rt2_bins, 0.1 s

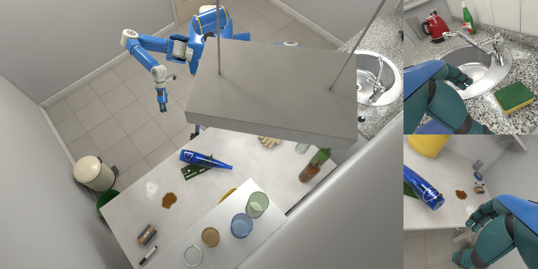R 509 -240 1106, 0 0 -100, 100 0 0, 48, tips 15 15 124, 21 78 126, 4 79 125. L 279 822 1060, 30 21 -93, 58 -82 0, 90, tips 15 6 124, 21 -99 125, 4 -100 125. Base. Camera 1351 161 2451, -43 -11 -89, -8 99 -8

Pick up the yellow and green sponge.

0 128 128 128 128 128 128 126 128 128 128 128 128 128 128 128 128 128 128 128 128 128 128 16 128 128 128 128 128 128 128 128 128 125 132 126
